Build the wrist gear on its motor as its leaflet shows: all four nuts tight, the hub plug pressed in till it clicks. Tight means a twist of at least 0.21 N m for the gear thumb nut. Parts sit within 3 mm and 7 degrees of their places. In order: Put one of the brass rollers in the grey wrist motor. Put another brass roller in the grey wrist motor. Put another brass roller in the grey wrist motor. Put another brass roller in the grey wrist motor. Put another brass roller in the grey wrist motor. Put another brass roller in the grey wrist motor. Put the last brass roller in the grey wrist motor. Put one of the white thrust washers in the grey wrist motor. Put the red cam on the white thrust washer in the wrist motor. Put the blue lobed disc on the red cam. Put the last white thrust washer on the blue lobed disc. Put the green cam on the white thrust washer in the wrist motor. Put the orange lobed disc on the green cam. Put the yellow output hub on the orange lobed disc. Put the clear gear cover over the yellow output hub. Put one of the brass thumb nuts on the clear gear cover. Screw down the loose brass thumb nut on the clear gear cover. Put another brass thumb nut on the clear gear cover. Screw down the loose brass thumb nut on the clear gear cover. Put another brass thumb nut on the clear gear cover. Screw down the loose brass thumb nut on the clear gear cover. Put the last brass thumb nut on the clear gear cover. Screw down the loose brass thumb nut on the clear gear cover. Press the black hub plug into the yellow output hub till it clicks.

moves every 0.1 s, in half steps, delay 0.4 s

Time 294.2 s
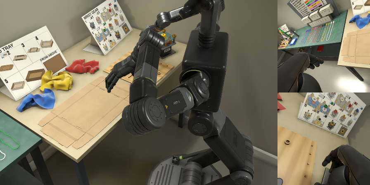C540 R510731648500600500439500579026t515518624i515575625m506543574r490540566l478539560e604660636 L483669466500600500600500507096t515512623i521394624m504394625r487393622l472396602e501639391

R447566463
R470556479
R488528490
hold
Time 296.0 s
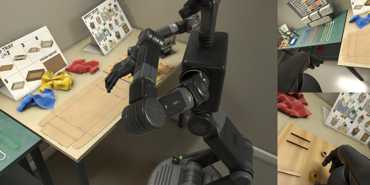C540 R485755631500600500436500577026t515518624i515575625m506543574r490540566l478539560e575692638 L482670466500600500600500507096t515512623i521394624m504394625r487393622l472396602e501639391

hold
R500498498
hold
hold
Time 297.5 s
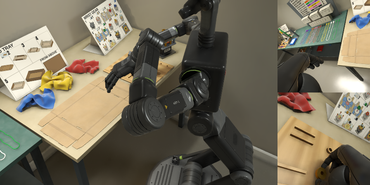C540 R485760631500600500436500577013t515527625i515567626m506543574r490540566l478539560e574694638 L482670466500600500600500507096t515512623i521394624m504394625r487393622l472396602e501639391

Rt501516496i502486496
Rm500500497r500500497
Ri502486496m500500497r500500497l501500497
Rm500500497
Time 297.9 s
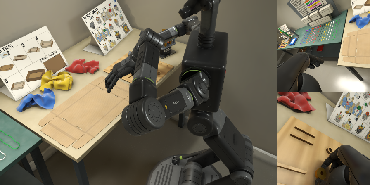C540 R485760631500600500436500577012t515527624i515565625m506543574r490540566l479539559e574694638 L482670466500600500600500507096t515512623i521394624m504394625r487393622l472396602e501639391

Rm500500497r500500497
Rm500500497r500500497l500500498
hold
R500488500m500500497r500501497l500501498
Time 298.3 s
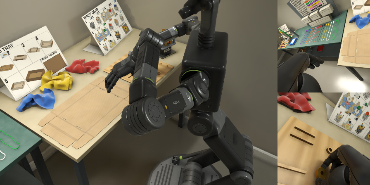C540 R485760631500600500436500577011t515528624i515565626m506544570r490540562l479539556e574694638 L482670466500600500600500507096t515512623i521394624m504394625r487393622l472396602e501639391

R502468502
R507444505
R518424511t502515496m500501498r499501499l500501499
R536414522
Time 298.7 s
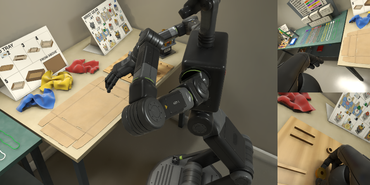C540 R485760631500600500436500577011t515528624i516565626m506544566r490540559l479539553e574694638 L482670466500600500600500507096t515512623i521394624m504394625r487393622l472396602e501639391

R555410535
R571416544r500502499l500501499
R582426550
R589438555
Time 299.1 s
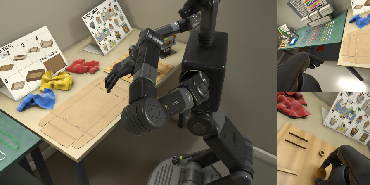C540 R489746633500600500436500577011t515528624i516565626m506545563r490541557l479541552e580686640 L482670466500600500600500507096t515512623i521394624m504394625r487393622l472396602e501639391

R594450560
R596460560e588404458
R596470560
R590480557
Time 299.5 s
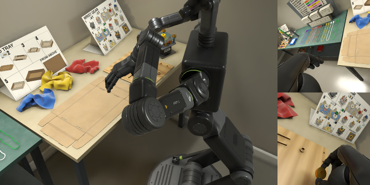C540 R503733642500600500436500577011t515528624i516565626m506545563r490543556l478542551e593672640 L483670466500600500600500507096t515512623i521394624m504394625r487393622l472396602e501639391

R581492552
R560504540
R541516527
R521518515
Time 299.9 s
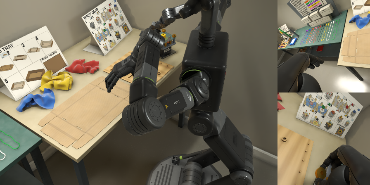C540 R525725656500600500436500577011t515528624i516565626m506545563r490543556l478542551e614649629 L483669466500600500600500507096t515512623i521394624m504394625r487393622l472396602e501639391

R507510505
R500502500
hold
hold
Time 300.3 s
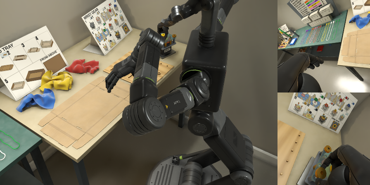C540 R534727662500600500436500577011t515528624i516565626m506545563r490543556l478542551e618644625 L483669466500600500600500507096t515512623i521394624m504394625r487393622l472396602e501639391

hold
hold
R496498499
R494498499
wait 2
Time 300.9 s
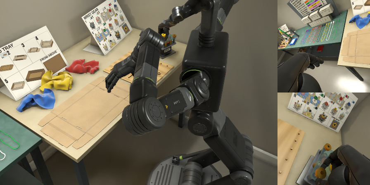C540 R535728662500600500436500577011t515528624i516565626m506545563r490543556l478542551e618644625 L483669466500600500600500507096t515512623i521394624m504394625r487393622l472396602e501639391

R498498498
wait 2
R498502498498500502500
R500504498
R500506500498502502500
R498508500
R496510499
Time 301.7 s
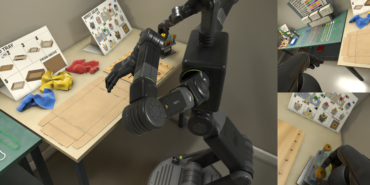C540 R534728662500600500436500577011t515528624i516565626m506545563r490543556l478542551e618644625 L483669466500600500600500507096t515512623i521394624m504394625r487393622l472396602e501639391

R496510499
R498506498
hold
R498498498
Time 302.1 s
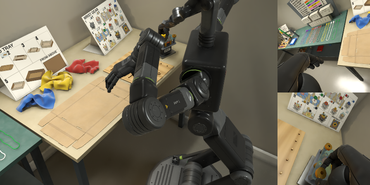C540 R535729662498600499437500577011t515528624i516565626m506545563r490543556l478542551e618644625 L483669466500600500600500507096t515512623i521394624m504394625r487393622l472396602e501639391

hold
hold
hold
hold
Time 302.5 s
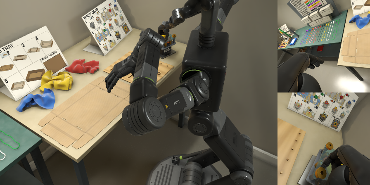C540 R534731662498600499437500577011t515528624i516565626m506545563r490543556l478542551e618645626 L483669466500600500600500507096t515512623i521394624m504394625r487393622l472396602e501639391

hold
R496498499502500498500t501511497i501488496
R493496497503500495500t500504499i500496499
R486496490t500499500i500501500
R478496482
R475498472t501499500i501502500
R480498469t501498500i501502500
R496498468t500493500i500508500m500499505r500499502l500499501
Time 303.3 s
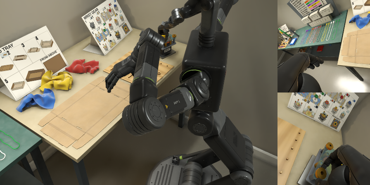C540 R534731662500600500437500578013t514527624i515565625m506545563r490543556l478542551e617646626 L483669466500600500600500507096t515512623i521394624m504394625r487393622l472396602e501639391

R511496474t500492500i499508500m500500506r500498506l501498505
R518496497m500500506r500499504l500498504
R518498519m500500506r500499503l501498506
R525500528i500501500m500499505r500498504
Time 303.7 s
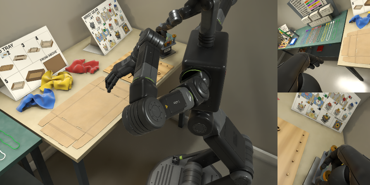C540 R530730657500600500437500577015t515526624i516567626m506545563r490543556l478542551e616647628 L483670466500600500600500507096t515512623i521394624m504394625r487393622l472396602e501639391

R537500526l501500504
R547500514m500500502l500500502
R551500501i499495499r500500502
R536498483i500492499
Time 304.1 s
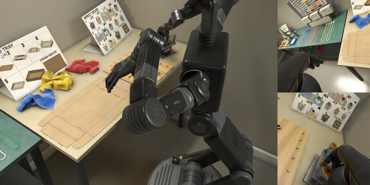C540 R535730658500600500436500577027t515519624i516577626m506544572r490540562l479539557e618644625 L483670466500600500600500507096t515512623i521394624m504394625r487393622l472396602e501639391

R515498473i500494499r500501501
R490498467i500499500r500501501
R472498468i500501500
R457500475
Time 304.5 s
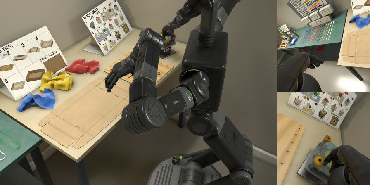C540 R543730660500600500437500577027t515518624i515576625m506544574r490539565l478539559e622641621 L483669466500600500600500507096t515512623i521394624m504394625r487393622l472396602e501639391

R446500483i501504501
R447502499
R460502515i500508501
R482500526i500502500
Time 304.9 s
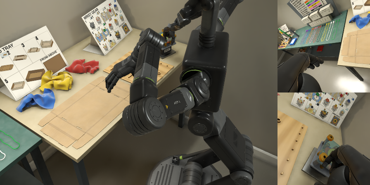C540 R542730654500600500437500578024t515518624i514571624m506544574r490540566l478539559e623641620 L483669466500600500600500507096t515512623i521394624m504394625r487393622l472396602e501639391

R505498530i500499500
R525496528
R539496523
R547498512
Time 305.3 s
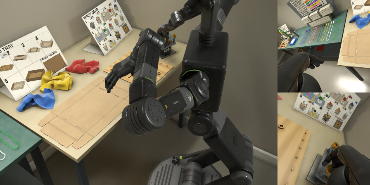C540 R533731655500600500437500577027t515518624i515577625m506544574r490540566l478539559e618646626 L482670466500600500600500507096t515512623i521394624m504394625r487393622l472396602e501639391

R549500501i499494499
R536500483i500492499
R515498473i500495499
R490498467i500499500
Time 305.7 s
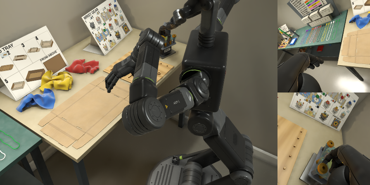C540 R539730660500600500436500577029t515518624i515581626m506544574r490540566l478539559e620642623 L482670466500600500600500507096t515512623i521394624m504394625r487393622l472396602e501639391

R472498468i500501500
R457500475i500502501
R444500484
R447502499i500507501
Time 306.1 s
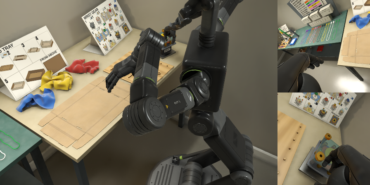C540 R544730657500600500437500577025t515518624i515573625m506544574r490540566l478539559e623640620 L483669466500600500600500507096t515512623i521394624m504394625r487393622l472396602e501639391

R460502515i500508501
R482500526i500502500
R503498528e502502500
R525496528i500499500e514490487
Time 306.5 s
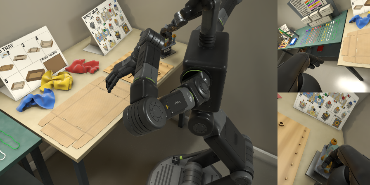C540 R536730652500600500437500577024t515518624i515572625m506544574r490540566l478539559e621643623 L483669465500600500600500507096t515512623i521394624m504394625r487393622l472396602e501639391

R539496523e519482480
R547498512e522476476
R549500499i499494499
R534500484i500492499
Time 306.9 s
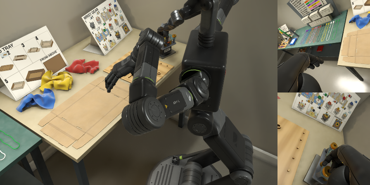C540 R535730658500600500437500577027t515518624i515577626m506544574r490540566l478539559e619645625 L483670466500600500600500507096t515512623i521394624m504394625r487393622l472396602e501639391

R515498473i500494499
R490498467i500499500
R472500468i500501500
R455500476
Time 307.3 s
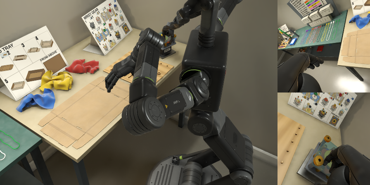C540 R544731659500600500437500577026t515518624i515575625m506544574r490540566l478539559e623641620 L483669466500600500600500507096t515512623i521394624m504394625r487393622l472396602e501639391

R446500483i501504501
R447500499i501508502
R460502515i500509501
R482500526i500502500
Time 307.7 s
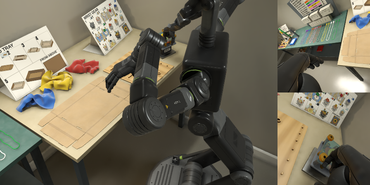C540 R542730654500600501437500578024t515518624i515570624m506544574r490540566l478539559e624642620 L483669466500600500600500507096t515512623i521394624m504394625r487393622l472396602e501639391

R505498530i500499500
R527496528
R539498523
R545498512i499497499
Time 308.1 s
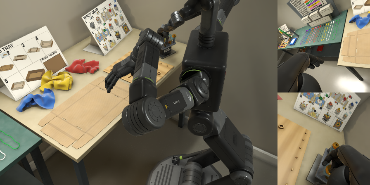C540 R533731655500600500437500577027t515518624i516577625m506544574r490540566l478539559e618647626 L482670466500600500600500507096t515512623i521394624m504394625r487393622l472396602e501639391

R547500500
R536500483i499492499
R515498473i500494500
R490498467i500499500
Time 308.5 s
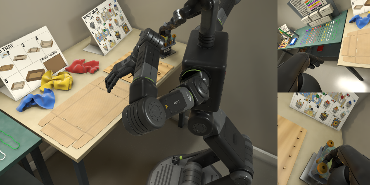C540 R539731660500600500437500577029t515518624i515581626m506544574r490540566l478539559e621643623 L483670466500600500600500507096t515512623i521394624m504394625r487393622l472396602e501639391

R472498468i500501500
R455500476
R444500484i501504501
R447500499i501508501
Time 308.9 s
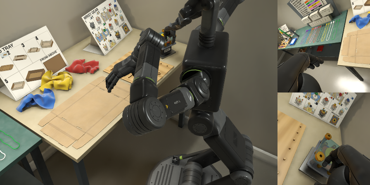C540 R544731656500600500437500577025t515518624i515573625m506544574r490540566l478539559e624642620 L483669465500600500600500507096t515512623i521394624m504394625r487393622l472396602e501639391

R459502511i500509501
R477500510i500502500
R492498503i500499500
hold
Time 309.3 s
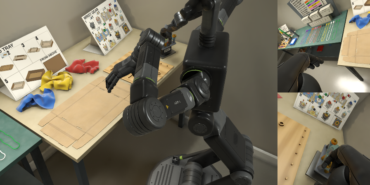C540 R535731653500600500437500577026t515518624i515574625m506544574r490540566l478539559e620646625 L483670465500600500600500507096t515512623i521394624m504394625r487393622l472396602e501639391

hold
hold
hold
R501498514
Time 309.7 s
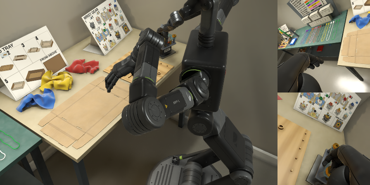C540 R533731654500600500437500577026t515518624i515576625m506544574r490540566l478539559e618647626 L483669466500600500600500507096t515512623i521394624m504394625r487393622l472396602e501639391

R509498529500498500500
R526498532
R539498525e521484480
R547498514i499498500
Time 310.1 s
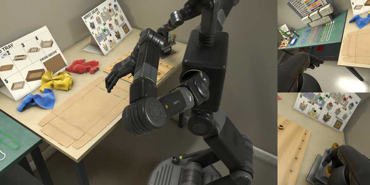C540 R533731654500600500437500577026t515518624i515576625m506544574r490540566l478539559e618647626 L483670466500600500600500507096t515512623i521394624m504394625r487393622l472396602e501639391

R547500500
R533500482i500494500
R513498473i500497500
R490498469i500499500
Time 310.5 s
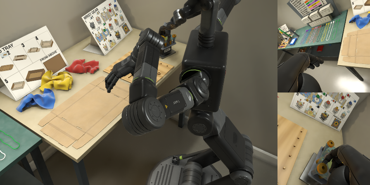C540 R538731660500600500436500577029t515518624i516580626m506544574r490540566l478539559e620645624 L482670466500600500600500507096t515512623i521394624m504394625r487393622l472396602e501639391

R470498469i500501500
R455498476
R444498482i501504500
R445500500i501509501
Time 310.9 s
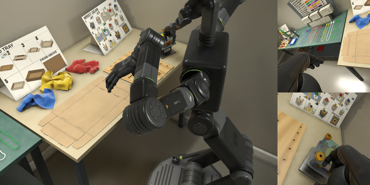C540 R544731657500600500436500577026t515518624i515574626m506544574r490540566l478539559e625642620 L483669466500600500600500507096t515512623i521394624m504394625r487393622l472396602e501639391

R458502516i500510501
R482500524i500503500
R505498530i500499500
R527496528500500500500
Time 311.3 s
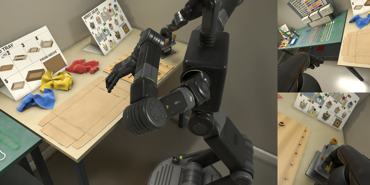C540 R535731653500600500436500577025t515518624i515574625m506544574r490540566l478539559e621647625 L483670465500600500600500507096t515512623i521394624m504394625r487393622l472396602e501639391

R539498523
R545498512i499498500
R547500500i499494499
R533500482i499494499
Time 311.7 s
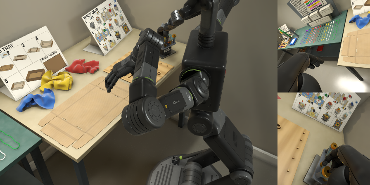C540 R534731658500600500436500577027t515518624i516576625m506544574r490540566l478539559e619647626 L483670466500600500600500507096t515512623i521394624m504394625r487393622l472396602e501639391

R515498473
R490498469i500500501
R470498471
R455500476i501501500
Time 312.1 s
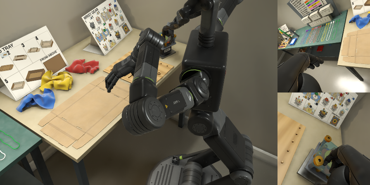C540 R544731659500600500436500577026t515518624i515575625m506544574r490540566l478539559e624642620 L483669466500600500600500507096t515512623i521394624m504394625r487393622l472396602e501639391

R444500482i501504500
R445500498i501509501
R458500516i500510501
R482500526i500502500
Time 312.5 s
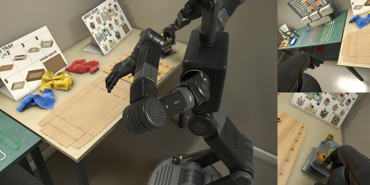C540 R542731654500600500437500577023t515518624i514570625m506544574r490540566l478539559e624643620 L483669466500600500600500507096t515512623i521394624m504394625r487393622l472396602e501639391

R507500529e504504499
R527498528i500498500
R538496521
R547498514i499498500
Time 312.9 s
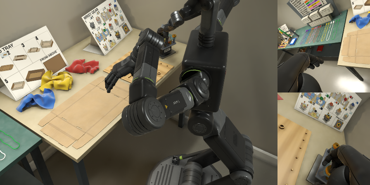C540 R532731655500600500436500577027t515518624i516577626m506544574r490540566l478539559e619648626 L482670466500600500600500507096t515512623i521394624m504394625r487393622l472396602e501639391

R545500500i499494499
R531500482i500493499
R513498473i500496500
R492498469i500500501
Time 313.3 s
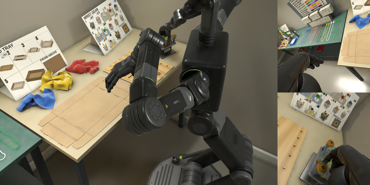C540 R539731660500600500436500577029t515518624i515581626m506544574r490540566l478539559e622645623 L483670466500600500600500507096t515512623i521394624m504394625r487393622l472396602e501639391

R472498470
R455498476i500501500
R444500482i501504500
R445500498i501508500
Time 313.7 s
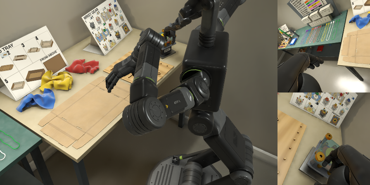C540 R544731657500600500436500577026t515518624i515574625m506544574r490540566l478539559e625643620 L483669466500600500600500507096t515512623i521394624m504394625r487393622l472396602e501639391

R458502514i500510501
R482500526i500503500
R505498530i499500500
R525496528i500498500
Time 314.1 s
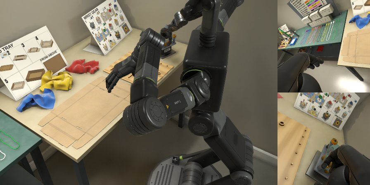C540 R535731653500600500436500577025t515518624i515573625m506544574r490540566l478539559e621648625 L483670465500600500600500507096t515512623i521394624m504394625r487393622l472396602e501639391

R538498521
R547498514i500498500
R547500500i499494500
R534500484
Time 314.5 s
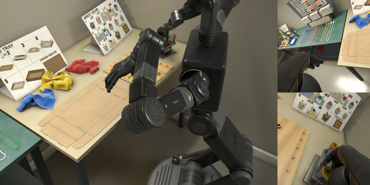C540 R534731658500600500436500577027t515518624i515577625m506544574r490540566l478539559e619648626 L483670466500600500600500507096t515512623i521394624m504394625r487393622l472396602e501639391

R515498473i500495499
R490498469i500499500
R470500469i500501500
R455500476
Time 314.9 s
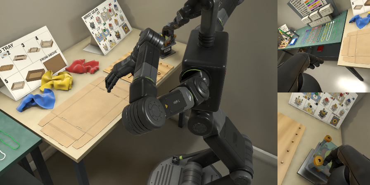C540 R544731659500600500436500577026t515518624i515575626m506544574r490540566l478539559e625643621 L483669466500600500600500507096t515512623i521394624m504394625r487393622l472396602e501639391

R444500482i501505500
R447500499i501509501
R460502515i500510501
R482500526i500502500
